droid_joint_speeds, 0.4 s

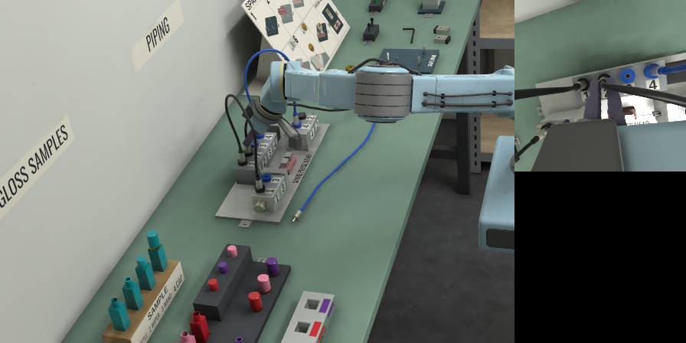R joints 132 -69 106 97 86 57 -72, 710 73 894, 58 -1 -81, -2 -100 0, 8. Torso joints 491. Base. Camera -4 1584 1901, 35 -76 -55, -93 -33 -15

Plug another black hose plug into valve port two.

[0.00, -0.01, 0.00, -0.01, 0.00, 0.00, 0.01, 0.71, 0.001, 0.000, 0.000, 0.000]
